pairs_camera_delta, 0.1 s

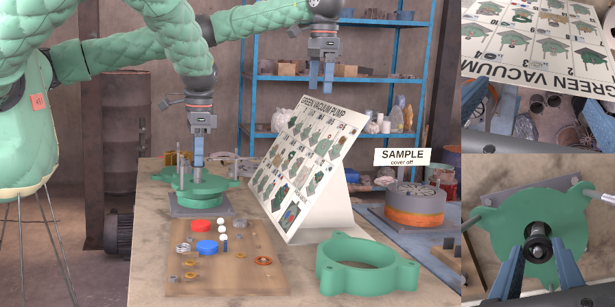R -80 14 1166, -3 98 22, -16 -22 96, 32. L 225 -169 1204, -3 97 22, -11 -22 97, 110. Camera 389, 3 -98 -22

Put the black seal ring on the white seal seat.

R: position x=+0 y=+6 z=+1 grip=-5 | L: position x=+0 y=+0 z=+0 rotation rx=-0.1 ry=+0.0 rz=-0.1
